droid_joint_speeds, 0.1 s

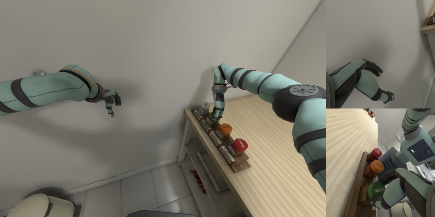R joints 101 39 -104 42 -99 141 -24, 551 -226 98, 0 -1 -100, -98 18 0, 38, tips 9 13 104, 19 63 105, 3 64 105. L joints 81 83 -58 126 95 -91 94, 488 235 178, 0 0 -100, -100 0 0, 55, tips 13 -6 105, 18 -74 106, 4 -73 105. Torso joints 225. Base. Camera 160 6 494, 73 5 -68, 6 -100 -1

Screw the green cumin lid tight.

[0.00, -0.01, 0.00, -0.01, 0.00, 0.00, -0.01, 0.53, -0.029, -0.057, 0.005, 0.006, 0.041, 0.005, 0.000, 0.025, 0.005, 0.00, 0.00, 0.00, -0.01, 0.00, 0.00, 0.00, 0.32, 0.000, 0.000, 0.000, 0.000, 0.000, 0.000, 0.000, 0.000, 0.000, 0.000, 0.000, 0.000, 0.00]
